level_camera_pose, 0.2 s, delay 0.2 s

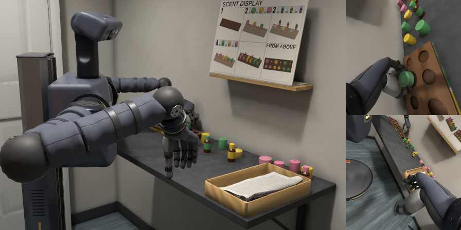R 10 369 930, 0 100 0, 32 0 95, 62, tips 15 9 125, 21 85 125, 4 85 126, -13 86 122, -27 88 109. L 77 488 1825, 17 94 29, -85 0 52, 41, tips 16 -20 124, 24 -77 125, 6 -76 125, -10 -43 56, -22 -42 51. Base. Camera 1342, 0 24 97, 100 -1 0
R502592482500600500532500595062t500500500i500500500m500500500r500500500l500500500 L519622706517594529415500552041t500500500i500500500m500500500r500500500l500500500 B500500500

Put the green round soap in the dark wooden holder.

R502592482500600500531500595062 L520623706518594529415500552027t499487498i499507499m500506499l501501501
